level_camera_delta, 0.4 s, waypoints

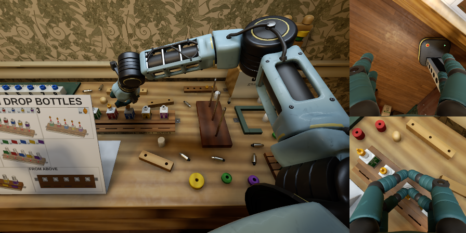R -191 400 456, -37 82 44, 76 0 65, 0, tips 19 -6 130, 19 7 130, -19 7 130, -19 -7 130. L -487 277 -45, 0 100 0, 86 0 51, 112, tips 19 66 131, 19 -66 131, -19 -66 131, -19 66 131. Base. Head -30 48. Camera 519, 0 74 67, 100 0 0

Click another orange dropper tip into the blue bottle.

R501490500500500500500t500498500i500500499m500501500r500499500 L500500500500500500500 B500500500
